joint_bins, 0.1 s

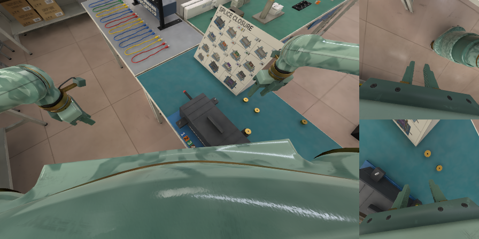R joints 90 75 -105 113 106 -86 66, 389 -384 171, 2 0 -100, -2 -100 0, 50. L joints 53 76 -64 129 105 -101 33, 331 329 184, 1 -1 -100, -77 -64 0, 24. Torso joints 402. Base. Camera 104 -6 615, 40 -4 -92, -10 -99 0

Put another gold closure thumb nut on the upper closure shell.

126 136 129 120 130 130 125 115 128 128 128 128 128 128 128 56 128 128 128 128
